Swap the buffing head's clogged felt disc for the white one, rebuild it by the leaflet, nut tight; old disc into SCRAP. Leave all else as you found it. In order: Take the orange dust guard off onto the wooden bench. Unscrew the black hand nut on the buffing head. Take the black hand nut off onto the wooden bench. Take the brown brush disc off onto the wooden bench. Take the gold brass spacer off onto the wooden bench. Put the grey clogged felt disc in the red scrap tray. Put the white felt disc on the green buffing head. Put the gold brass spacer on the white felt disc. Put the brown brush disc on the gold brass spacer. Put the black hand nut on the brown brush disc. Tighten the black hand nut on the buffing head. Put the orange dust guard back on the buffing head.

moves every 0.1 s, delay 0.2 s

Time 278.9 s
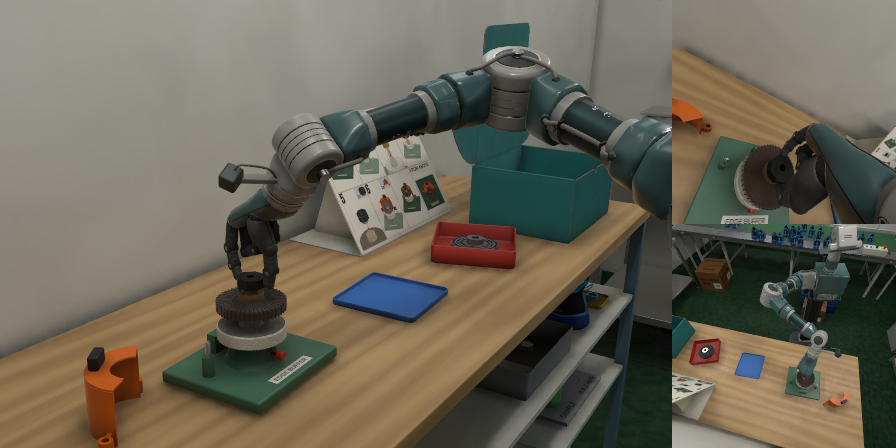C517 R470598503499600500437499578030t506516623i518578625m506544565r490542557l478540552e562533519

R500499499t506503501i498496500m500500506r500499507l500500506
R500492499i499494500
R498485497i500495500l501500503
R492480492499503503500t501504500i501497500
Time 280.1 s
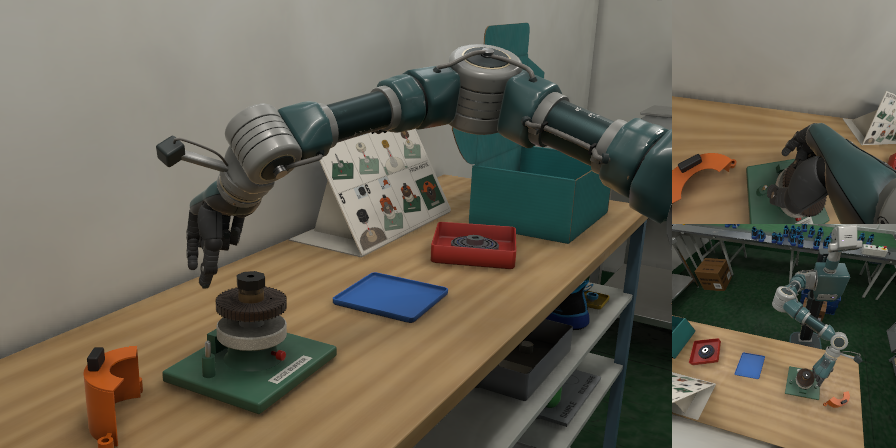C517 R453590488478597496464496593030t515516624i516578625m506543574r490540566l479539560e549532507

R474500470496516511500
R474503471496516511500
R475508472496516510500
R480516477497513508500
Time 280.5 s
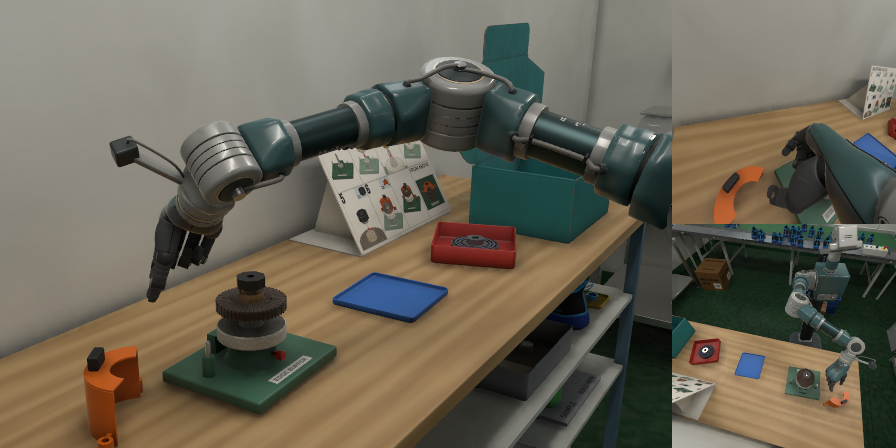C517 R441590477462593497486497599030t515516624i516578625m506543574r490540566l479539560e538535494

R486522484498508506500
R493522493499504503500
R499517497
R501509498500500501500
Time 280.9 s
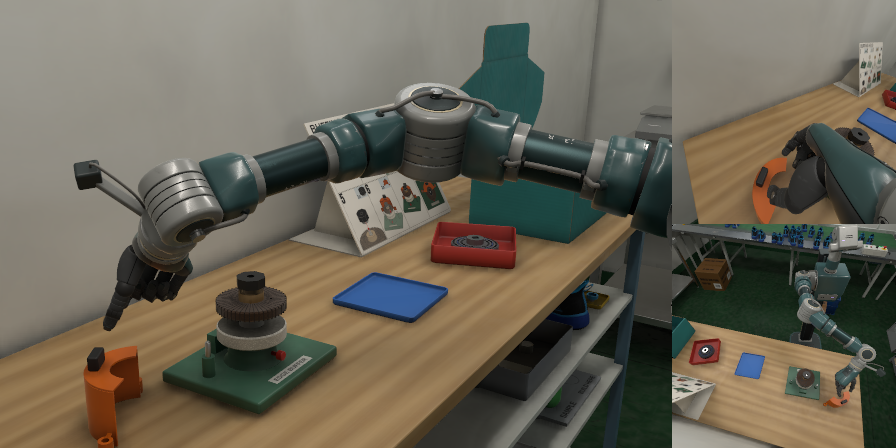C517 R432599469453588501503501600030t515516624i516578625m506543574r490540566l479539560e529543480

hold
hold
hold
R498503500
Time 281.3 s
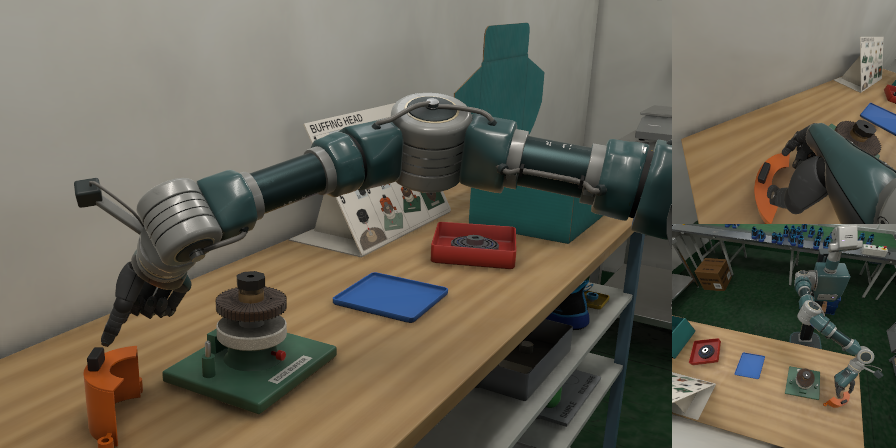C517 R432601469452588501503501600030t515516624i516578625m506543574r490540566l479539560e529544480

R494508500501499500500
R491513500
R489514500501498501500
R491514500e496519492
R492512500e496523492
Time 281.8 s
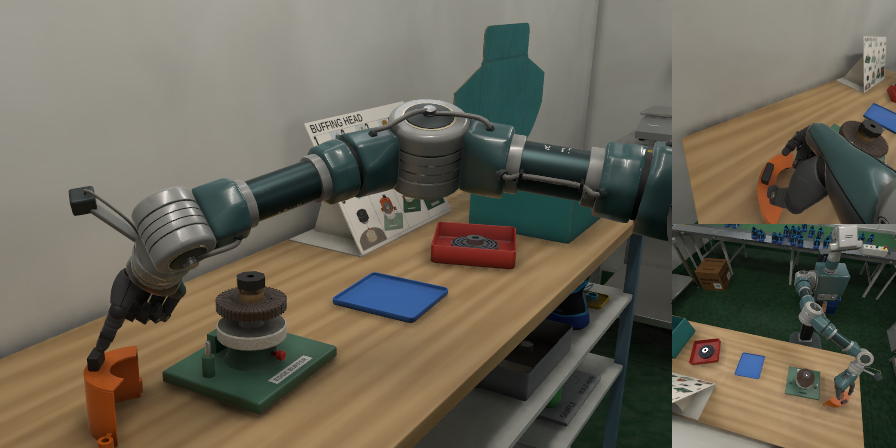C517 R430604469452588501502500600030t515516624i516578625m506543574r490540566l479539560e527547478

R494511499e498520492
R496509499e497514492
R499505499e499508495
R500501499e499503496
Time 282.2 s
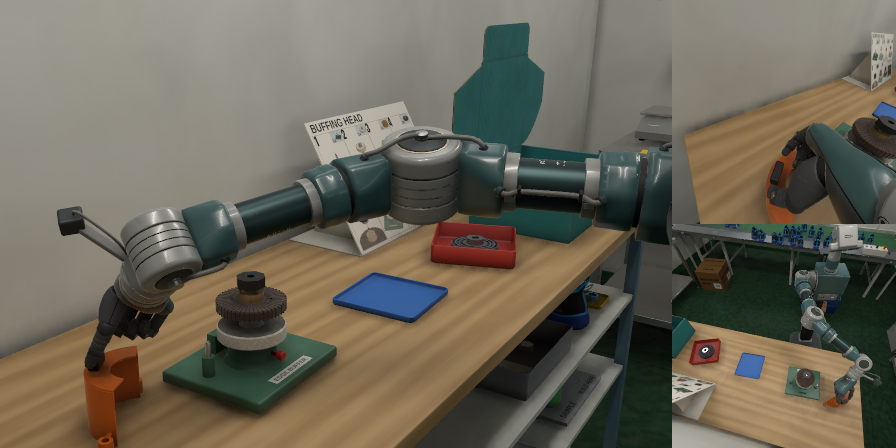C517 R426610470452588500501500600030t515516624i516578625m506543574r490540566l479539560e526554475

Re500503497
Rt500503500i500498500
Rt500505500i500495500
Rt500505500
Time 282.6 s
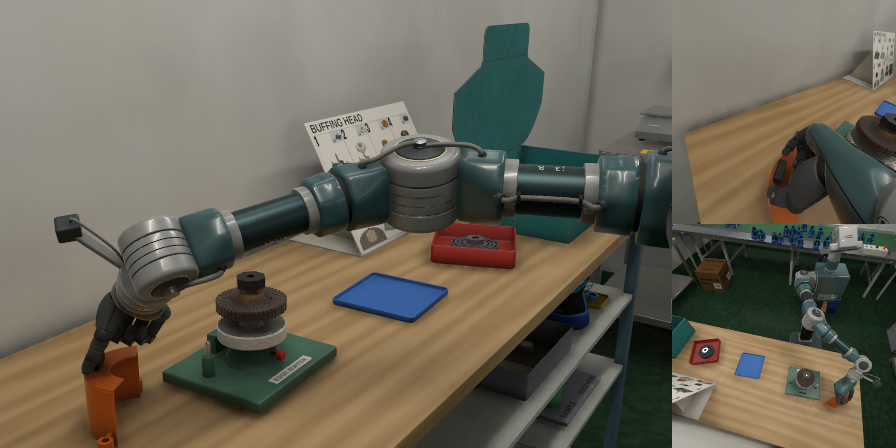C517 R425611469451587501501500600030t515516624i516578625m506543574r490540566l479539560e526556474

Rt500504500i500496500
Rt500503500i500496500
Rt500503500
Rt499503500i499496500
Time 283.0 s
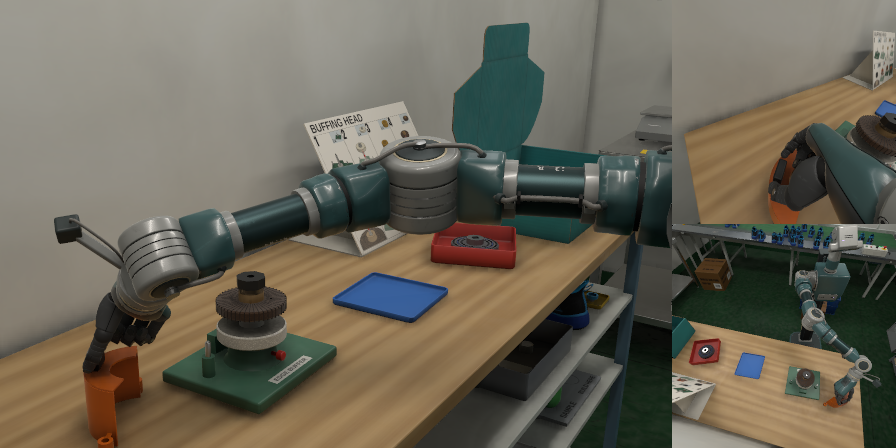C517 R425611470451587501501500600022t515521624i516573625m506543574r490540566l479539560e526556474

Rt499504500i499496500
Rt500499500i500496500
Ri500498500
Rt501508498i501492498m500500499r500500499l500500499
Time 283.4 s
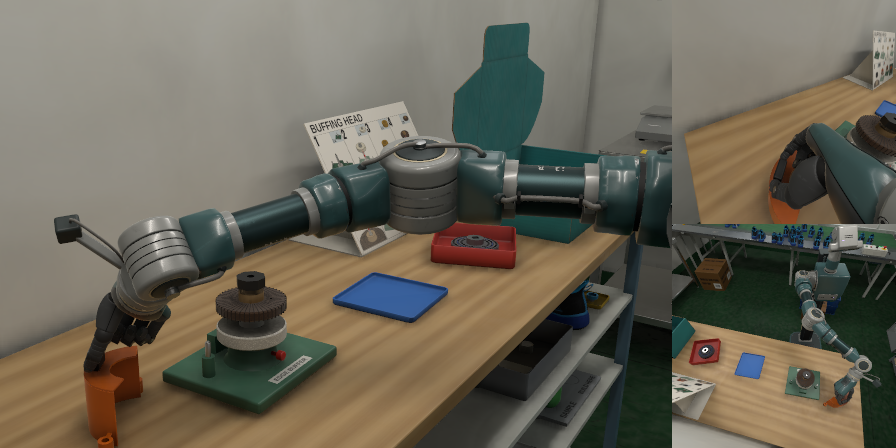C517 R425611470451587501501500600018t515522624i515568626m506543574r490540566l479539560e526556474

Rt501518496i502484495m500500497r500500497l500500497
Rt502524494i503479493l501500497
Rm500500497r500500497l501501497
Ri503479493m500500497r500500497l501501497
Rm500500497r500500497
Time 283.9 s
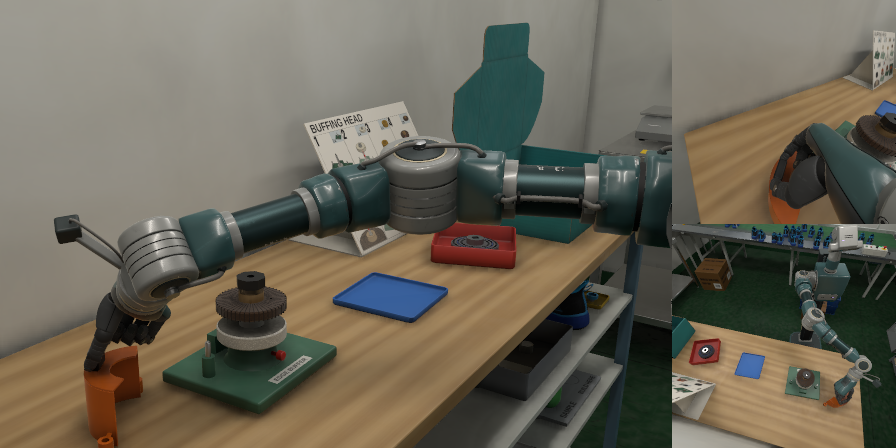C517 R425611469451587501501500600015t515525624i515567625m506543571r490540563l479539557e526556474

Rm500500497r500500497l500500498
R501498499
R501492499m500500497r500501497l500500498
R501483499
